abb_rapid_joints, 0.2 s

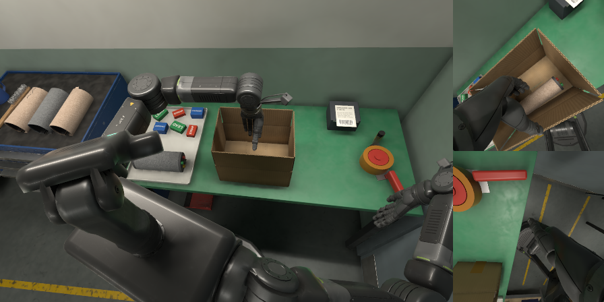R joints 37 59 -22 73 89 -105 102, 433 -408 153, 4 90 -43, -22 -41 -88, 27, tips 56 104 75, 26 141 100, 4 150 106, -18 145 98, -40 123 85. L joints 91 15 -87 88 85 -93 91, 436 -16 231, -50 -16 -85, -81 -26 53, 88, tips 15 5 125, 21 -98 126, 4 -98 125, -12 -99 121, -28 -99 105. Torso joints 333. Base. Camera -4 -224 945, 42 33 -84, 46 -88 -12
T_ROB_R: MoveAbsJ [36.6,58.5,-21.8,72.7,88.9,-105.0,101.9], vmax, fine, tool0;
T_ROB_R: g_MoveTo 26.9;
T_ROB_R: Set_thumb [55.9,103.7,74.6];
T_ROB_R: Set_index [26.3,141.3,99.8];
T_ROB_R: Set_middle [4.3,150.0,106.4];
T_ROB_R: Set_ring [-17.6,145.0,97.7];
T_ROB_R: Set_little [-39.5,123.0,85.1];
T_ROB_L: MoveAbsJ [91.3,15.0,-87.0,88.0,85.1,-93.0,90.6], vmax, fine, tool0;
T_ROB_L: g_MoveTo 88.3;
T_ROB_L: Set_thumb [15.0,5.2,124.6];
T_ROB_L: Set_index [21.5,-98.4,125.7];
T_ROB_L: Set_middle [3.5,-97.9,125.4];
T_ROB_L: Set_ring [-12.5,-98.5,121.4];
T_ROB_L: Set_little [-27.5,-98.5,105.2];
Set_torso [332.5];
Set_base [0.0,0.0,0.0];

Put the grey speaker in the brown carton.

T_ROB_R: MoveAbsJ [36.2,58.1,-22.1,72.3,88.4,-104.4,101.4], vmax, fine, tool0;
T_ROB_R: g_MoveTo 27.2;
T_ROB_R: Set_index [26.5,143.9,96.0];
T_ROB_R: Set_middle [4.3,153.2,102.1];
T_ROB_R: Set_ring [-17.9,144.8,97.8];
T_ROB_R: Set_little [-39.5,122.5,85.2];
T_ROB_L: MoveAbsJ [93.4,19.3,-83.7,89.8,89.3,-95.7,78.7], vmax, fine, tool0;
T_ROB_L: g_MoveTo 88.9;
T_ROB_L: Set_thumb [14.9,6.0,124.4];
T_ROB_L: Set_index [21.6,-99.3,125.6];
T_ROB_L: Set_middle [3.6,-98.6,125.4];
T_ROB_L: Set_ring [-12.4,-98.4,121.2];
Set_torso [338.6];
Set_base [-0.1,0.1,0.0];
